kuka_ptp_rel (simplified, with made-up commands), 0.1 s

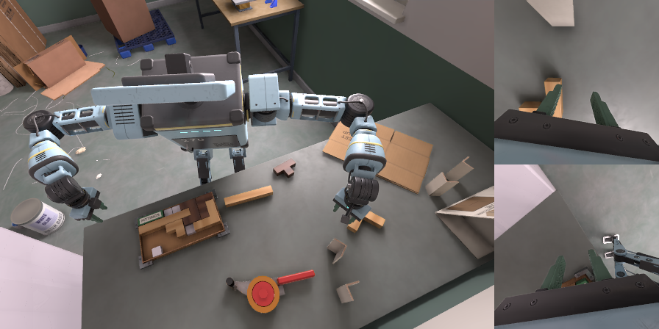R joints -18 94 41 125 89 -85 128, 373 -422 902, 0 -1 -100, -100 0 0, 44. L joints 93 87 -72 103 -92 84 -34, 415 525 874, 0 -1 -100, -76 -65 0, 55. Torso joints 395. Base. Camera 743 203 1731, -56 -4 -82, 3 100 -6

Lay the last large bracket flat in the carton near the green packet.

L: PTP_REL {A1 -0.70, A2 0.11, A3 0.11, A4 -3.69, A5 0.43, A6 -0.52, A7 -0.72}
